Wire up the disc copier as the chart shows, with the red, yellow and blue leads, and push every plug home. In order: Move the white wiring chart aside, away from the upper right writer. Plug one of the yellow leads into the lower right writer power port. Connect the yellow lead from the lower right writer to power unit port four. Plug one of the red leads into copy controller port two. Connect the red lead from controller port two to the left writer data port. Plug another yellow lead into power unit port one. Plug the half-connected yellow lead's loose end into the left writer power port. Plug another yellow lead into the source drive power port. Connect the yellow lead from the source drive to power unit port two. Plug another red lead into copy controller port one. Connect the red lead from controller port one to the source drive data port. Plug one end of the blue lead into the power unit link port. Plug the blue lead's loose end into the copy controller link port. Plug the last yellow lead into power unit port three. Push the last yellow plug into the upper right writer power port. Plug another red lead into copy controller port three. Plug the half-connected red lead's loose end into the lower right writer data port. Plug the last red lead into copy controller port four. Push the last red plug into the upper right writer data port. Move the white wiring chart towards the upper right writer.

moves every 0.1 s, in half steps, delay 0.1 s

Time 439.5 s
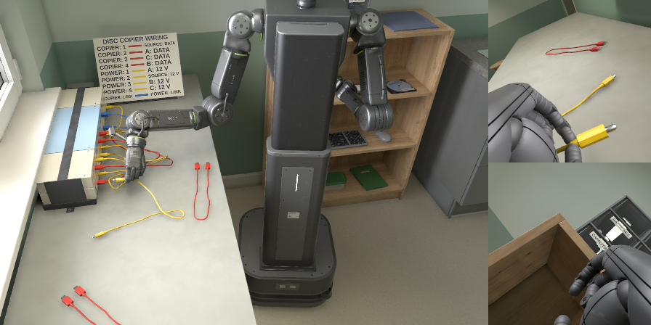C538 R581712677476549584461416538013t514521590i514557591m506537562r491534555l482532551e612694561 L406730521472593475471516594000t514470590i516457592m506462552r491464547l481464542e478704590

hold
E510499
E534496
E568493
E599489
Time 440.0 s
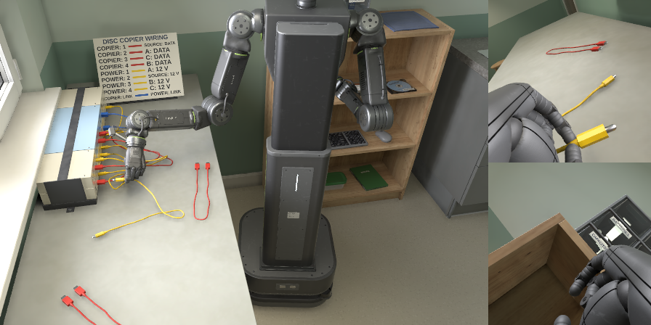C538 R581712677476549584461416538013t514521590i514557591m506537562r491534555l482532551e612694561 L406730521472593475471516594000t514470590i516457592m506462552r491464547l481464542e477704590

E619487
E623486
E609488
E579491
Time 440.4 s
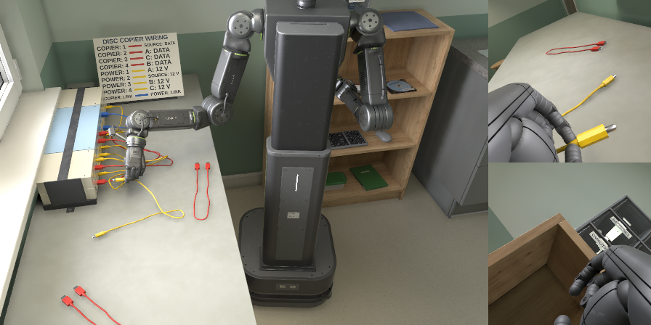C538 R581712677476549584461416538013t514521590i514557591m506537562r491534555l482532551e612694561 L406730520472593475471516594000t514470590i516457592m506462552r491464547l481464542e477704590

hold
hold
hold
hold
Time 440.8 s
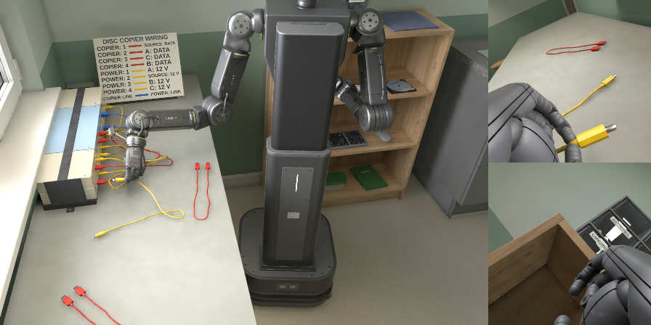C538 R581712676476549584461416538013t514521590i514557591m506537562r491534555l482532551e612694561 L406730520472593475471516594000t514470590i516457592m506462552r491464547l481464542e477704590

hold
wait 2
L523488507e509510525
L548478516500502500500e517520552
L575468535498502500500e527528585
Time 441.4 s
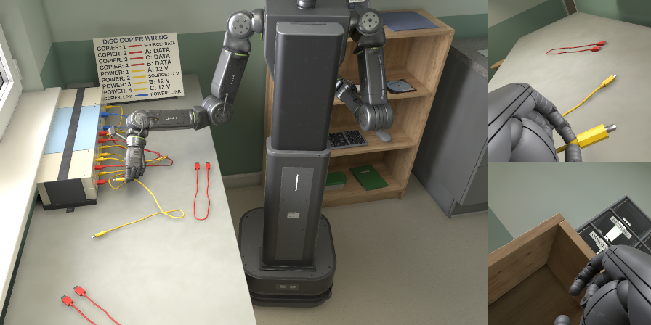C538 R581712676476549584461416538013t514521590i514557591m506537562r491534555l482532551e612694561 L406729521472593476471516594000t514470590i516457592m506462552r491464547l481464542e478705591

L591462553t501489495i502510494e528528611
L592462573498502498500t502488494i503511493e521520634
L584466590498502498500t502486492i503513491e511506650
L564476605t502484491i503514489e501488661
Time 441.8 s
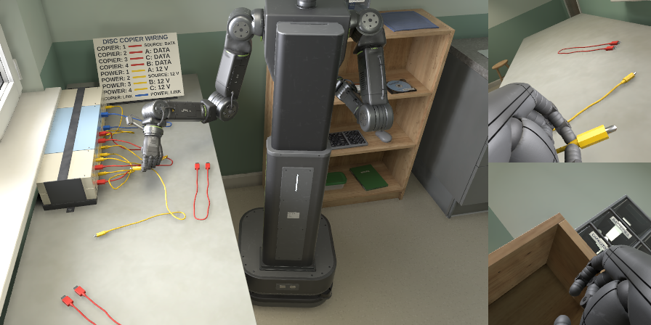C538 R581712676476549584461416538013t514521590i514557591m506537562r491534555l482532551e612694561 L421723529471592476473516595000t514470590i516457592m506462552r491464547l481464542e482710610

L545482617498500498500t503483490i504515488e493468668
L522492624498500498500t503482489i504516487e486446671
L504498627e494436656
L482506623498502498500i504516488e508438624
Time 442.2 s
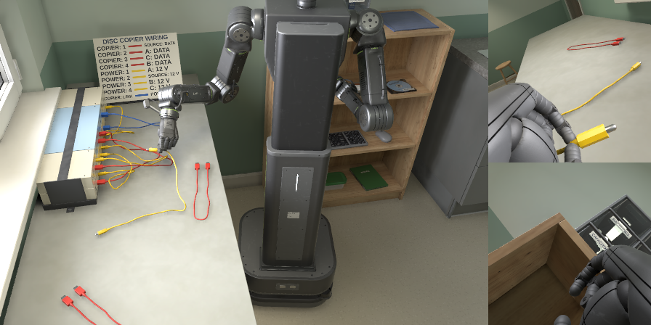C538 R581712677476549584461416538013t514521590i514557591m506537562r491534555l482532551e612694561 L430719549471592475474517595000t514469590i516457591m506462552r491464547l481464542e482705640

L465514619e518448592
L446522610498502498500e512460565
L430526602
L416532587500504500500
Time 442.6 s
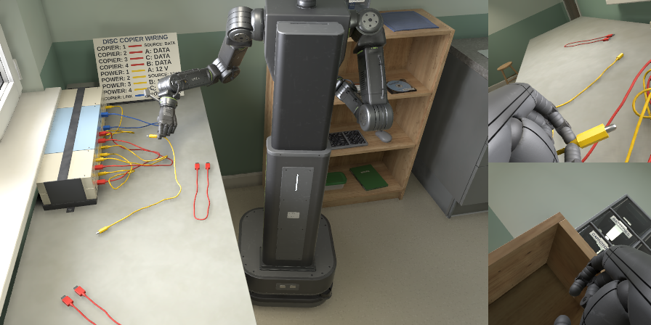C538 R581712677476549584461416538013t514521590i514557591m506537562r491534555l482532551e612694561 L425721571471592474474519595000t514469590i516457591m506462552r491464547l481464542e484695659

L405536575500504500500
L397542558e457502477
L390542540498502500500e443508461
L388544522
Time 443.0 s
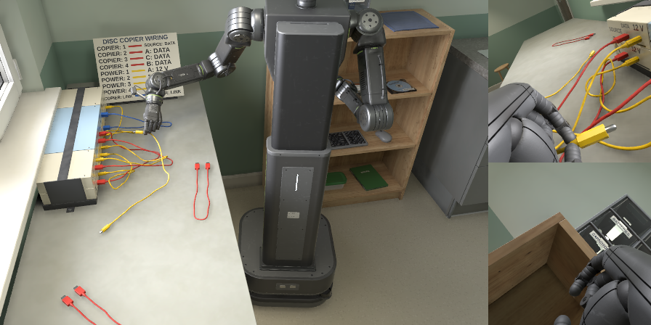C538 R581712677476549584461416538013t514521590i514557591m506537562r491534555l482532551e612694561 L408728586472592473476520595000t514469590i516457591m506462552r491464547l481464542e479692660

L388544510500504500500
L405536500
L429526493
L461514493502502502500
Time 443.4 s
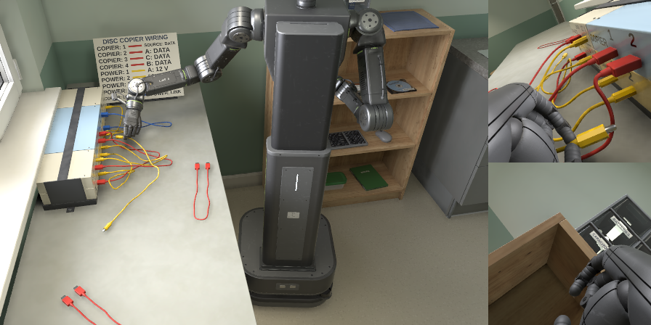C538 R581712677476549584461416538013t514521590i514557591m506537562r491534555l482532551e612694561 L388736589472592472477522595000t514469590i516457591m506462552r491464547l481464542e465693651

hold
L498500498t503484491i504515489
Lt502489494i502511493
Lt502491496i502508495
